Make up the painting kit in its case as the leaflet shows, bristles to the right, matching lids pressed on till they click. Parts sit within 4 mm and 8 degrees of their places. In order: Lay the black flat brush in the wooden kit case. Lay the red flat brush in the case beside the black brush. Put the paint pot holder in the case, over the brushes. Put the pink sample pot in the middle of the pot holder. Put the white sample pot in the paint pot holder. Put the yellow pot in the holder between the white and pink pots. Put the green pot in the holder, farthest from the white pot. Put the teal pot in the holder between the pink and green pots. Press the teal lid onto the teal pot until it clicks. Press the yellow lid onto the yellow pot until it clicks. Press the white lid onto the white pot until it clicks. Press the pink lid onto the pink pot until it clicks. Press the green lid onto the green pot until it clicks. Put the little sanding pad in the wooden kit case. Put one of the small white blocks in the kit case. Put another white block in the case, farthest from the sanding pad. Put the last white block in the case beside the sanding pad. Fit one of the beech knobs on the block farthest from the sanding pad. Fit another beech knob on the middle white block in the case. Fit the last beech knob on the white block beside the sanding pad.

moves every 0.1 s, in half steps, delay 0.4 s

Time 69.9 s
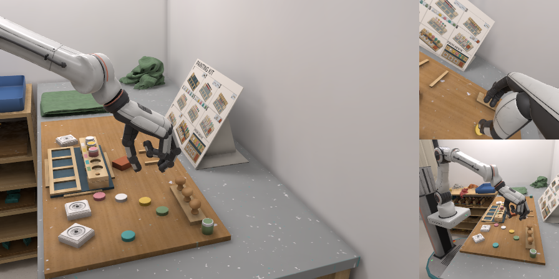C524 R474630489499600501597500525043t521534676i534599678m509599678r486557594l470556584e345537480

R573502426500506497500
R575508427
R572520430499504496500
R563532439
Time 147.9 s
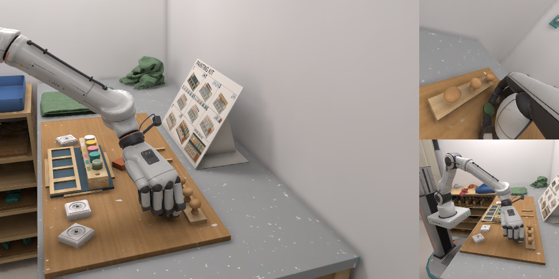C524 R480656473503600499572497430015t524540655i525591656m509562605r486557594l470555585e359547487

Rm500500495r500500496l501501496
hold
Rm500500496r500501496l500501497
R497498500m500501496r500501496l500501497
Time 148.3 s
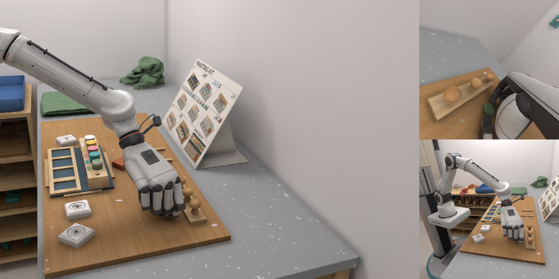C524 R480656473503600499572497430013t524540654i525590656m509561600r486557590l470556580e359547487

R497478500
R494452503500496500500m500501497r499501497l500501498
R486428508500484500500
R474424517500472500500
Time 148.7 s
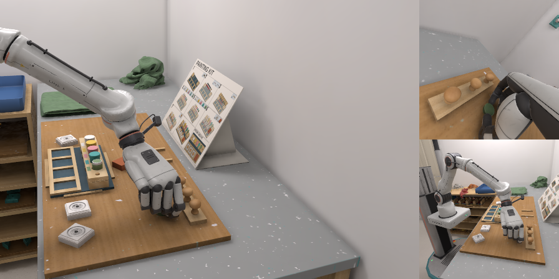C524 R480656473503600499572497430014t524541654i525590656m509561594r486558585l470558576e359547487

R464432524500466500500t501504499m500501500r500502499
R457446531501464501500
R451460536501462501500
R447472540501462501500
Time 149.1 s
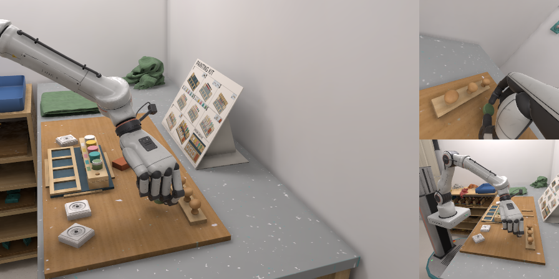C524 R476642476504600499581496441014t524541654i525590656m509562592r486559582l469559574e350541486

R443482544501462501500
R441488543501462501500
R441494543501462501500
R441498543503462500500
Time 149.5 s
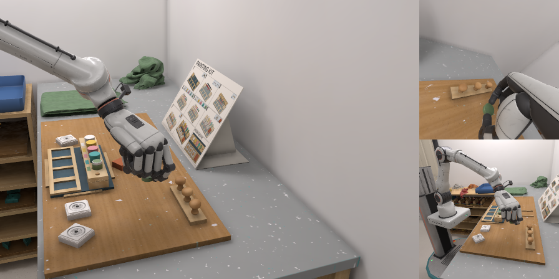C524 R467635483504600499593496463014t524541654i525590656m509563592r486560582l469559574e337533485

R440500544504462501500
R440500544503462503500
R440502544503462503500
R439504546503462503500
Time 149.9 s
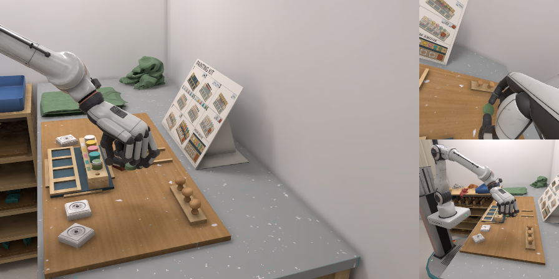C524 R455633492504600499599496490014t524541654i525590656m509563592r486560582l469559574e325529484

R436506549503464503500
R437510550503466503500
R446520542504478501500
R459526532504490501500
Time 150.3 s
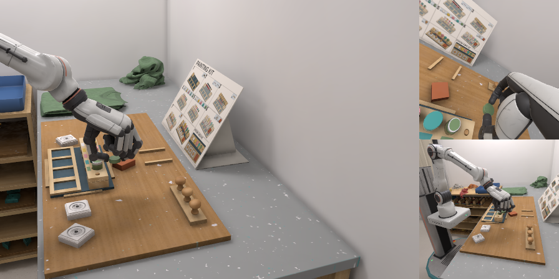C524 R442634502504600499598496518014t524541654i525590656m509563592r486560582l469559574e315527483

R477518517
hold
hold
hold
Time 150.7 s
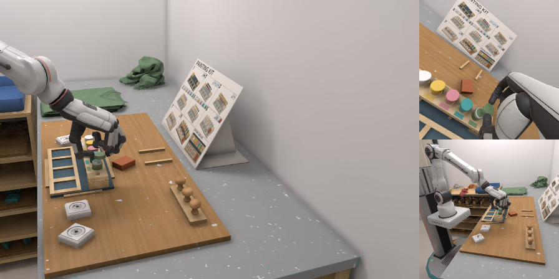C524 R431637511504600500594496534014t524541654i525590656m509563592r486560582l469559574e309527483

R497502500
R497506500
R497510500
R497510500
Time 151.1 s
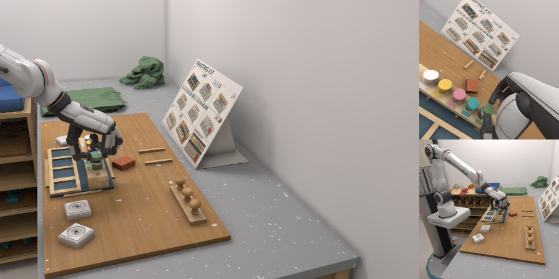C524 R430638512503600501594497535014t524541654i525590656m509563592r486560582l469559574e309527483

R499510499
R499510499
R499508499
hold
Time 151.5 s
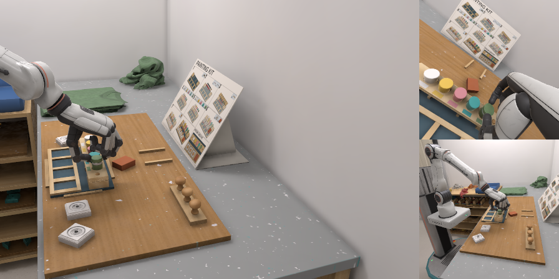C524 R430640512503600501594497535014t524541654i525590656m509563592r486560582l469559574e310527483

hold
R499502499t501505499i501495498
R499506499t501509498i501491497
R499510499t502511497i502489496m500500499r500500499l500500499
